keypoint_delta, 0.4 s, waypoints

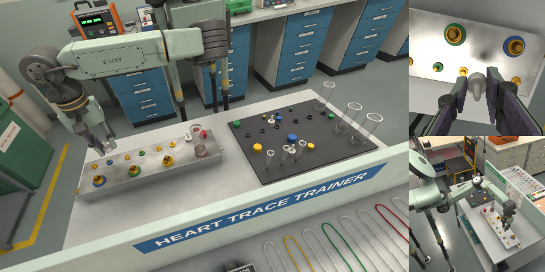R -340 379 366, 0 100 0, -90 0 -44, 24. Base. Camera 521, -8 71 70, 99 11 0

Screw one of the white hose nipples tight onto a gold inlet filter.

R422526496486501501511500496 B500500500
